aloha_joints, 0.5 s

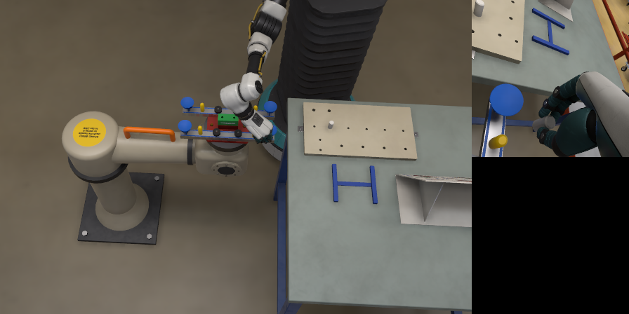R joints 46 33 54 57 -90 -67, 558 -432 972, 0 0 -100, 61 79 0, 10, tips 15 32 124, 24 57 125, 7 57 125, -10 43 56, -22 42 51. Torso joints 441. Base. Camera 1438 -709 2524, -46 10 -88, 17 98 2
[0.801, 0.570, 0.940, 1.002, -1.566, -1.177, 0.10, 0.015, 0.032, 0.124, 0.024, 0.057, 0.125, 0.007, 0.057, 0.125, -0.010, 0.043, 0.056, -0.022, 0.042, 0.051, 0.441, 0.000, 0.000, 0.000]

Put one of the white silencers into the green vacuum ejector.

[0.598, 0.880, 1.061, 1.354, -1.664, -1.315, 0.00, 0.016, 0.046, 0.120, 0.023, 0.050, 0.122, 0.006, 0.050, 0.122, -0.010, 0.043, 0.056, -0.021, 0.041, 0.051, 0.441, 0.000, 0.000, 0.000]
